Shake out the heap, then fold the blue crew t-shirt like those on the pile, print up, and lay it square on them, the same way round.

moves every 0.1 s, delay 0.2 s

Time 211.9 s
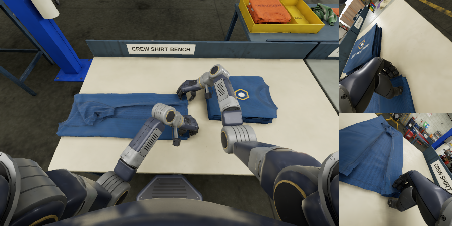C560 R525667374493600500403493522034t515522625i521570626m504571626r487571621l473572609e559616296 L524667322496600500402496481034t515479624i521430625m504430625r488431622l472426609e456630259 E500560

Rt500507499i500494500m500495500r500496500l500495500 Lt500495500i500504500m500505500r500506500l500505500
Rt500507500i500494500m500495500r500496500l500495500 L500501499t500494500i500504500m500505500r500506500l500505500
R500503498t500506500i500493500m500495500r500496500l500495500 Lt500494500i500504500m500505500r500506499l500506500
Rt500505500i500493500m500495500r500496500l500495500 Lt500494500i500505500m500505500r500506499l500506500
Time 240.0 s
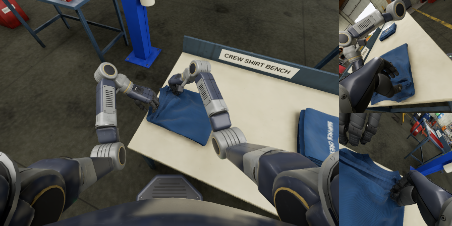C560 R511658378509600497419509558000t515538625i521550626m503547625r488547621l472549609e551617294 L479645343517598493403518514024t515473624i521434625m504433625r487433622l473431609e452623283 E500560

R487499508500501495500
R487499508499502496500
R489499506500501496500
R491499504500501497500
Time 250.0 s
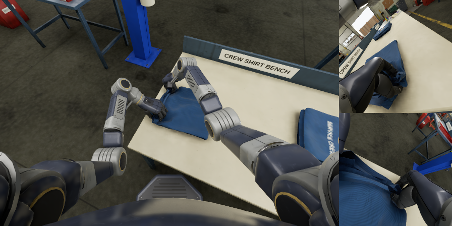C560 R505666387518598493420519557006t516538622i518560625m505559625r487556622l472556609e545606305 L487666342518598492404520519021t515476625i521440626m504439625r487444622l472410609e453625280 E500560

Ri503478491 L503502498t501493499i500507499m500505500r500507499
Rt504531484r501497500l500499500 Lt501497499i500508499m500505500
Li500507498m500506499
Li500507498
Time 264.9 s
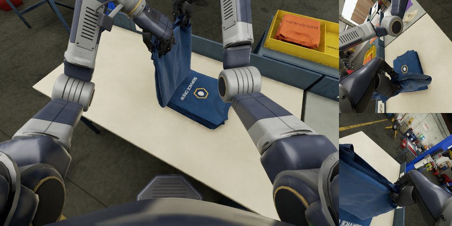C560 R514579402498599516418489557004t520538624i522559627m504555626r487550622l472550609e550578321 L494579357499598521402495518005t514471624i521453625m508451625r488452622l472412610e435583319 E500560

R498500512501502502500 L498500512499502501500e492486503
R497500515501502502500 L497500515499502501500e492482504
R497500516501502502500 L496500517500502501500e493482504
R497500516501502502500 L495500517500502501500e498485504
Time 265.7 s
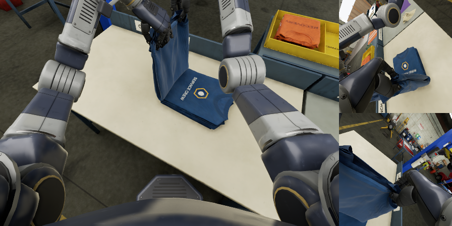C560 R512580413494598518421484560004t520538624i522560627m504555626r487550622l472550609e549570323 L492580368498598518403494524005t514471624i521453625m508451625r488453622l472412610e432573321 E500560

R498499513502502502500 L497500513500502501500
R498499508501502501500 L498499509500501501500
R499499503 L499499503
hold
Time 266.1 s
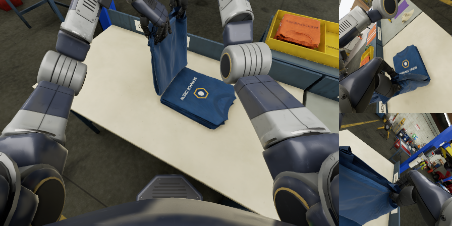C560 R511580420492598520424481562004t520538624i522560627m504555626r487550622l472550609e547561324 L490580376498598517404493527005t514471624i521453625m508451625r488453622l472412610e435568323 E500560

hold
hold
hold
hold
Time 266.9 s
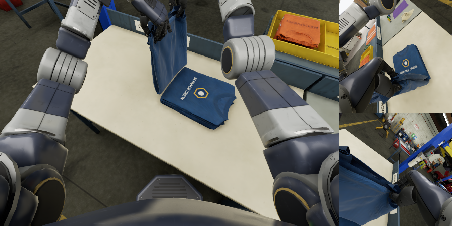C560 R510580422492598520424481562004t520538624i522560627m504555626r487550622l472550609e547558324 L490580377497598517404493527005t514471624i521453625m508451625r488453622l472412610e435567323 E500560

hold
hold
hold
hold
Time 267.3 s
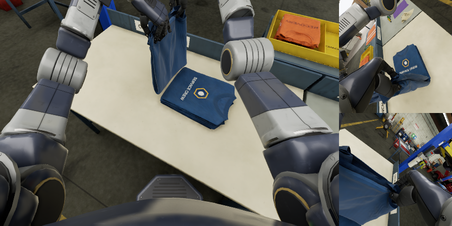C560 R510580421492598520424481562004t520538624i522560627m504555626r487550622l472550609e547559324 L490580377497598517404493527005t514471624i521453625m508451625r488453622l472412610e435567323 E500560

hold
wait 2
R503500496500500501500 L503501497
R505502495 L507503496500500501500
R507505495500500501500 L510504494500500502500
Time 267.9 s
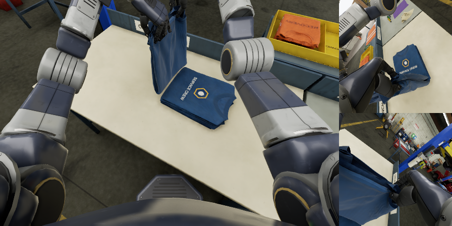C560 R510580421492598520424481562004t520538624i522560627m504555626r487550622l472550609e547559324 L490580377497598517404493527005t514471624i521453625m508451625r488453622l472412610e435567323 E500560

R509506494500500502500 L512505493500500502500
R510506493 L512506492500500502500
R510506493500500501500 L512507492500500502500
R510506493500500501500 L511506492500500502500
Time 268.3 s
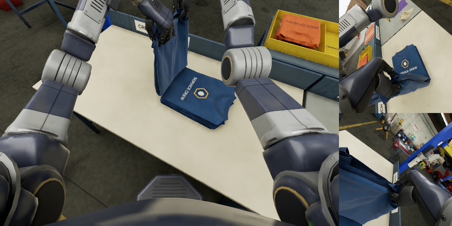C560 R514582420489597520425479562004t520538624i522560627m504555626r487550622l472550609e549564324 L494582375495598517404490527005t514471624i521453625m508451625r488453622l472412610e437569323 E500560

R510506492500500501500 L511506493500500502500
R511506491499500501500 L511506493501500502500
R512506492 L511507492501500502500
R512506492500500501500 L511506492
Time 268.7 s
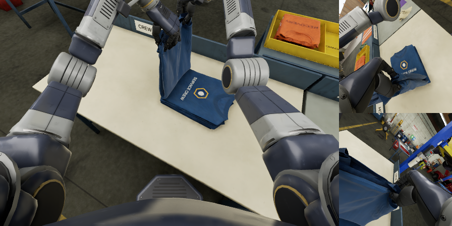C560 R518585417488597520425478562004t520538624i522560627m504555626r487550622l472550609e551571323 L499586373492598517405487527005t514471624i521453625m508451625r488453622l472412610e439571323 E500560

R512506492500500501500 L511506493500500502500
R512507492500500501500 L510506493
R512507492500500501500 L510507493501499502500
R511507492500500501500 L510507493501499502500
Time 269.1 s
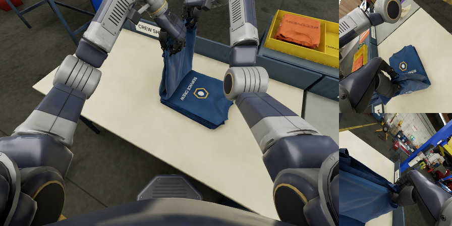C560 R524589414486597519425477562004t520538624i522560627m504555626r487550622l472550609e555579321 L505589370489598518405484527005t514472624i521453625m508451625r488453622l472412610e442573323 E500560

R510507492500500501500 L509507493
R511506492500500502500 L509507493500500502500e503500500
R511506493 L509507493501500502500
R511507493500500501500 L509506494501500502500
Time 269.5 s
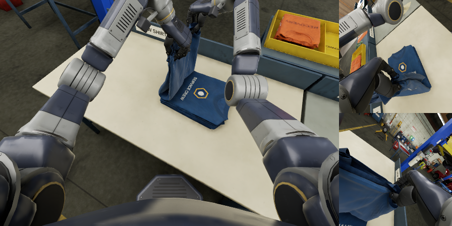C560 R528592412485597519425476562004t520538624i522560627m504555626r487550622l472550609e556583320 L508592368487597518405482526005t514472624i521453625m508451625r488453622l472412610e443575323 E500560

R511507492501500501500 L509507494
R511507492501500502500 L508507494500500502500
R510506493 L508507493501500502500
R508505494500500501500 L507506494m497510495
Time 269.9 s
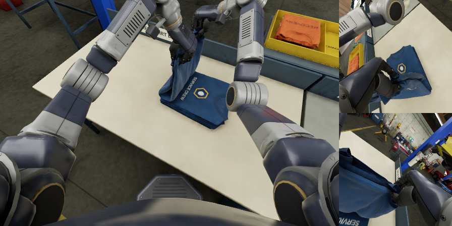C560 R533595409483596520426474562004t520539624i522560627m504555626r487550622l472550609e559588318 L512596366484597519406479526005t514472624i521453625m508451625r488453622l472412610e445575323 E500560

R506504495 L504504496500500501500
R503502497 L502501498500499501500
hold
L499499498t506460482r500504498
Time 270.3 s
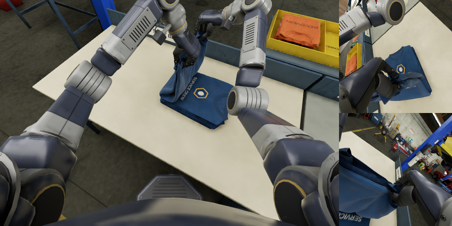C560 R536598407481596520426473562004t520539624i522560627m504555626r487550622l472550609e560591316 L515598364482596519406477526005t514472624i521453625m507451625r488453622l472412610e447576322 E500560

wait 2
Lr501504498
hold
R498498500
hold
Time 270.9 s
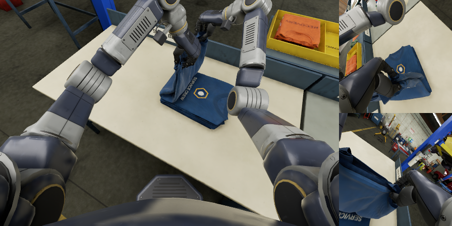C560 R536598407481596520426473562004t520539624i522560627m504555626r487550622l472550609e560591316 L515598364481596519406477525005t514472624i521453625m507451625r488454621l472412610e447576322 E500560

hold
R500499498
L499499498
hold
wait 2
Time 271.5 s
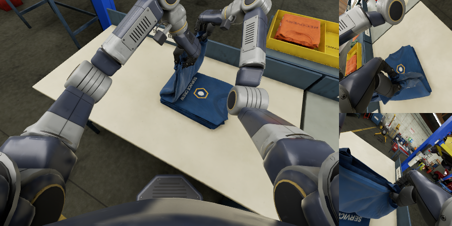C560 R536598407481596520426473562004t520539624i522560627m504555626r487550622l472550609e560591316 L515598364481596519406477525005t514472624i521453625m507451625r488454621l472412610e447576322 E500560

hold
R503502497500500501500 L502502497
R507505494501500502500 L506505495501500501500
R511508492501500502500 L510508493501500502500
R514510491501500502500 L512509492501500503500
R515511491501500502500 L513510492501500503500
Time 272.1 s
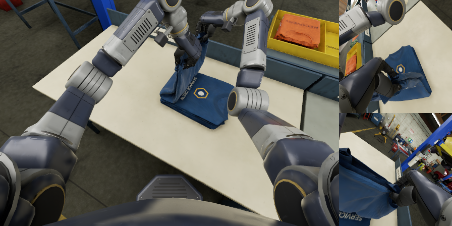C560 R538599407480596520426472562004t520539624i522560627m504555626r487550622l472550609e561593315 L516599363481596520406476525005t514472624i521453625m507451625r488454621l472412610e448577322 E500560

R515512490500500503500 L513511491501500502500
R514511491500499503500 L512511491501500502500
R514511491501499502500 L512511492501499502500
R513512491501500502500 L512512491501499502500
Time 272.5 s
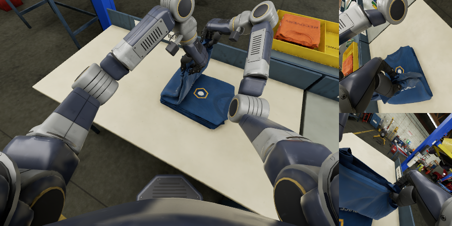C560 R544604403476595521428468561004t520539624i522560627m504555626r487550622l472550609e563598312 L522604360477595521407472525005t514472624i521453625m507451625r488454621l472412610e451579322 E500560

R514512491501500502500 L512512491501500503500
R514512491501500503500 L513511491501500503500
R514512491501500504500 L513512492501500503500
R514512491501500503500 L513513491501500503500
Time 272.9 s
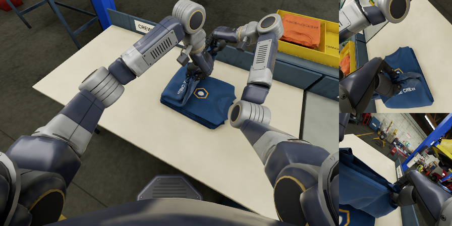C560 R551610399473594522428465560004t520539624i522560627m504555626r487550622l472550609e566603307 L528610357473594522409468524005t514472624i521453625m507451625r488454621l472412610e457580321 E500560

R513512492501500503500 L513512491501500503500
R513512492501500504500 L512512491501500504500
R513513491500500504500 L512513491501499504500
R513514491500500503500 L512513491501499503500
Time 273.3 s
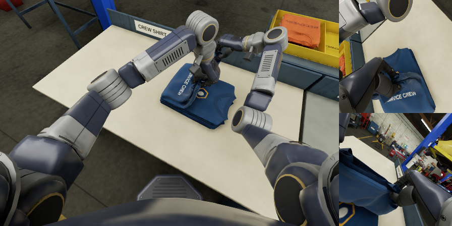C560 R556615397468592524430461559004t520539624i522560627m504555626r487550622l472550609e567605305 L533615354469592523410463524005t514472624i521453625m507451625r488454621l472412610e461581320 E500560

R513513492501500503500 L512514492501500503500
R512513492501500504500 L512514491501500503500e513498497
R512513492501500504500 L511514491501500504500
R512514493501500503500 L511513492502500504500
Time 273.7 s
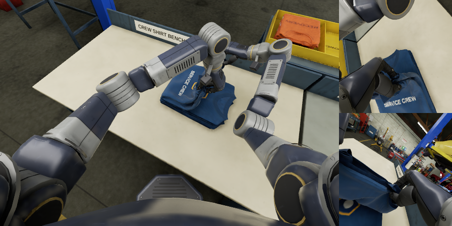C560 R562621393463590524432456559004t520539624i522560627m504555626r487550622l472550609e569608302 L539621351463590524412458523005t514472624i521453625m507451625r488454621l472412610e467582319 E500560

R512515493501500504500 L511514492501500504500
R512514493501500504500 L511515492501500504500
R511515493501500504500 L511515492501500503500
R511515493501500504500 L510515492501500503500
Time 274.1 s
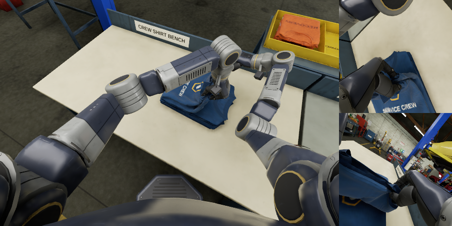C560 R568628391458587525435451558004t520539624i522560627m504555626r487550622l472550609e571609300 L544628348458587525415452522005t514472625i521453625m507451625r488454621l472412610e473582317 E500560

R511514493501500504500 L509515493501500504500
R509511494501500503500 L508512494501500503500
R506508495501500502500 L506508495501500502500
R502504497 L502504497
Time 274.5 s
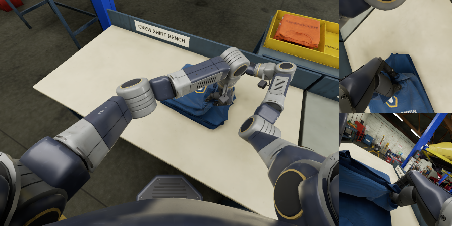C560 R573635388452584526438447557004t520539624i522560627m504555626r487550622l472550609e574609299 L549635345453584526418447522005t514472625i521453625m507452625r488454621l472412610e480582313 E500560

L499501498
Rm501487494
hold
hold
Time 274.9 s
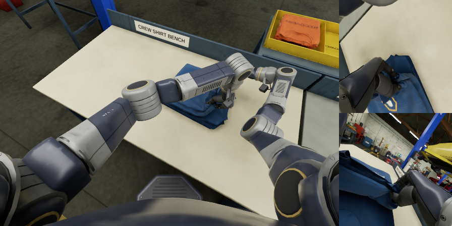C560 R574638387450583527439445557004t520539624i522560628m504555626r487550622l472550609e575609298 L550638344451583527419445521005t514472625i521453625m507452625r488454621l472412610e483582312 E500560

Rl500499500
Rr500497499
hold
hold
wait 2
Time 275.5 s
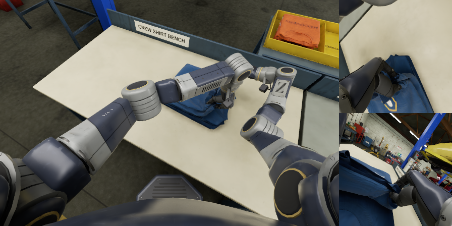C560 R575638387451583527439445557004t520539624i522560627m506555626r487549622l472549609e575609298 L550638344451583527419446521005t514472625i521453625m507452625r488454621l472412610e483582312 E500560

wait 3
R501502498501500501500 L501502498501499501500
R504506497501500502500 L504506496502499503500
R506509495502500503500 L506509495502500504500
R507510494503501504500 L508511494503500504500
R508511494503501505500 L508512494503500505500
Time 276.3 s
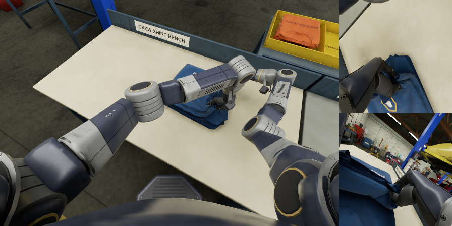C560 R576640386449581527440443556004t520539624i522560627m506555626r487549622l472549609e576609298 L552640343449581528420443520005t514472625i521453625m507452625r488454621l472412610e485582311 E500560

R508512495503500505500 L507513494503500505500
R508512495504500505500 L507513494504500505500
R507512494504500505500 L506513494505500505500
R506510495503500504500 L505510494504500504500
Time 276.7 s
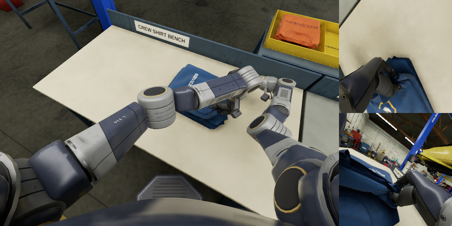C560 R579645385443576531445436554004t521539624i522560627m506555627r487549622l472549609e580607299 L555645342443576531425436517004t514472625i521453625m507452625r488454621l472412610e494580306 E500560

R504507495503500503500 L503507495503499503500
R502503496 L501503497
Lm498510495
L498500498500500500500
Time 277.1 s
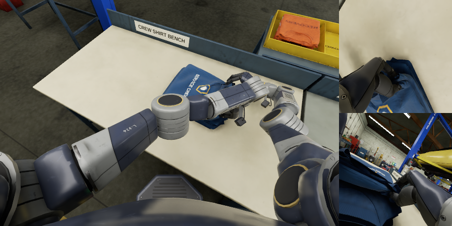C560 R582650383438570535449430550004t521539623i522560627m506556627r486549623l472549609e588600301 L558650340438571535429431513004t514472625i521453625m507452625r488454621l472412610e503579297 E500560

hold
L498499498
hold
hold
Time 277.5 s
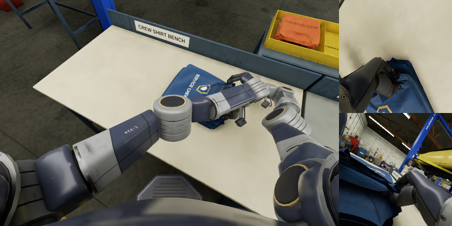C560 R582650383438571535449430550004t521539623i522560627m506556627r486549623l472549609e589599301 L558650340438571535429431513004t514472625i521453625m507452625r488454621l472412610e504578297 E500560

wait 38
Rt499533483i498473488m499488493r501499499l500501500 Lt505462483i498518491m498509495r500502499
Rt497518492i498485494m499496496r500506500l499507501 Lt503474491i499504498m498500498r499492501l500505501
Rt495496499i500503498m499508498r500515500l498520501 L499498498t502494498i500487501m499489499r499484501l501512501
Rt495485501i501509498m500512499r500517499l500521500 Lt502504500i500480501m501485500r498478502l501514500
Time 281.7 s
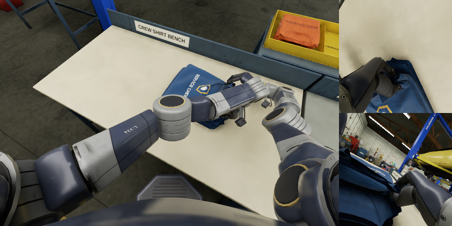C560 R582650383438571535449430550004t520540623i521560627m505556627r487550623l472549609e589599301 L558650340438571535429431514005t514472625i521453625m505452625r488454621l472412610e503579297 E500560

Rt495483501i501509498m499512499r501514499l501512499 Lt501507500i500481500m501482500r500485500l501508498
Rt496486501i501508499m499508500r501509499l502506499 Lt501508501i500485498m500485500r500494499l500504497
R498498498t497489501i500503500m499505500r501506499 Li500495499m500493500r501497499l499499498
Rt497490500i500499500 Lt500501500l499500499
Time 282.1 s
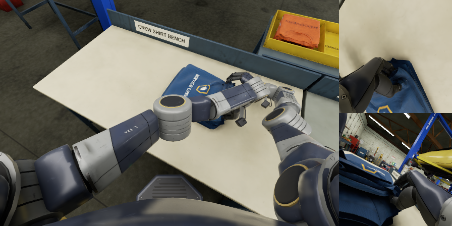C560 R582650383439571535449430550023t516530624i521568625m504568625r487567622l472569610e588599301 L558649340438570535429431513023t515473624i521434626m504436625r486433623l473428611e504578297 E500560

Rt498490500r500501500 L498500499t500497500i500497501m500497501
R498499498t498493501i500501500m501501500 Lt500490498i500501500m500500501r500501500l500502500
Rt500506500i500498500m501498500r500494501l500497500 L498499499t501485497i500504499m500502500
R498499497t502518496i500492498m501495498 L498499498t501484496i500506499m500503499
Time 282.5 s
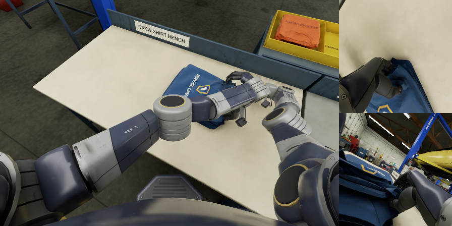C560 R582649384439571535449430550032t515525623i521570625m503573625r488572621l473571609e589599301 L558649340438571535429431513032t515476624i521429625m504429625r487431622l472428609e504578297 E500560

R498498497t503528491i499486496m500491497 L499498498t501491498m500503499r500502500l500501500
R498497498m500493498r500498500l500498500 Lt500501501i500500501m500501500r500502500l500502500
Rt501508498i500495499m500496500r500498500l500498500 Lt500507503i500498501m500500501r500502500l500503500
R499496498t500501501i500497500m500498501r500497500l500498500 L499498498t500505502r500502500
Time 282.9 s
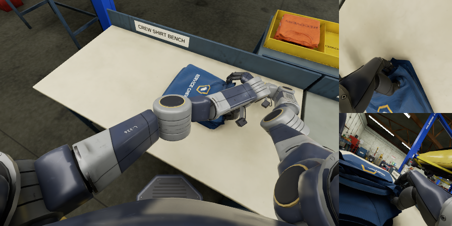C560 R582650383439571535449431550013t516538621i521564624m504568624r488567622l473569610e587601300 L558649340438570535429431513014t516461621i521433624m504432624r487432622l472430609e504578297 E500560

Rt500498501i500499500l500498500 L499497498i500501500m500501500r500503500l501502500
Rt500498501i500499500r500497500l500497500 Ll501502500
R499497497t500497501m500499500 Li500501500
Rt499497501i500500501 L498499498t500501500l500501500
